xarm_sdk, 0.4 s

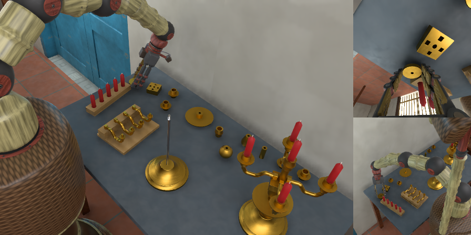R 630 276 771, -40 22 -89, -50 -87 1, 55. Base. Camera -22 -741 1700, 48 53 -70, 77 -64 4
arm.set_servo_cartesian([629.7, 275.8, 770.5, 179.5, 27.3, -30.2])
arm.set_gripper_position(352)
base.move(0.0, 0.0, 0.0)

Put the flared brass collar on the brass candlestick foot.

arm.set_servo_cartesian([618.1, 249.0, 815.6, 179.7, 27.5, -35.2])
arm.set_gripper_position(290)
